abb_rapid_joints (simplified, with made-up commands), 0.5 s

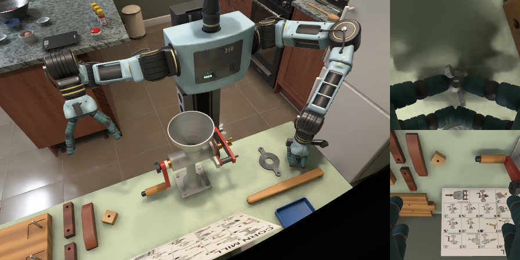R joints 116 122 -73 125 100 -100 -86, 300 -489 292, 50 0 -87, 0 100 0, 112, tips 19 -66 131, 19 66 131, -19 66 131, -19 -66 131. L joints 110 34 -134 103 -79 56 28, 458 168 5, 0 0 -100, 86 -51 0, 10, tips 19 14 108, 19 -12 109, -19 -5 108, -19 6 108. Torso joints 703. Base. Camera 828 -359 832, -62 21 -76, 38 92 -5
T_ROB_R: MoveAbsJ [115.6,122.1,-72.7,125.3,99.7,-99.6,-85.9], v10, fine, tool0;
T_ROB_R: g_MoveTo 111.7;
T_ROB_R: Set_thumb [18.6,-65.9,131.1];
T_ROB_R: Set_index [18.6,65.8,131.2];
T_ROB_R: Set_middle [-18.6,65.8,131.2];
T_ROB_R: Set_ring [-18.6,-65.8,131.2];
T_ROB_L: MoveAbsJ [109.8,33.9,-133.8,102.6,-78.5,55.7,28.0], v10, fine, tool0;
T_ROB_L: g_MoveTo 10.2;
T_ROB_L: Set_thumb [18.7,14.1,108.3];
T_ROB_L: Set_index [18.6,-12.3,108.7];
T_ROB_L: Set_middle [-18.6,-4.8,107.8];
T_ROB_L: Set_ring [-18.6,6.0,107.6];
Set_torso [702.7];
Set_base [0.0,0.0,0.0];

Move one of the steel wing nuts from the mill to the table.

T_ROB_R: MoveAbsJ [115.6,121.9,-72.6,125.1,99.8,-99.8,-85.8], v10, fine, tool0;
T_ROB_R: Set_thumb [18.6,-65.8,131.2];
T_ROB_R: Set_index [18.6,65.7,131.2];
T_ROB_R: Set_middle [-18.6,65.7,131.2];
T_ROB_R: Set_ring [-18.6,-65.7,131.2];
T_ROB_L: MoveAbsJ [106.2,34.6,-131.7,101.9,-82.0,56.1,29.0], v30, fine, tool0;
T_ROB_L: g_MoveTo 20.3;
T_ROB_L: Set_thumb [18.7,20.0,108.9];
T_ROB_L: Set_index [18.6,-18.2,108.9];
T_ROB_L: Set_middle [-18.6,-10.8,108.6];
T_ROB_L: Set_ring [-18.6,12.0,108.3];
Set_torso [701.8];
Set_base [-0.1,0.0,0.0];
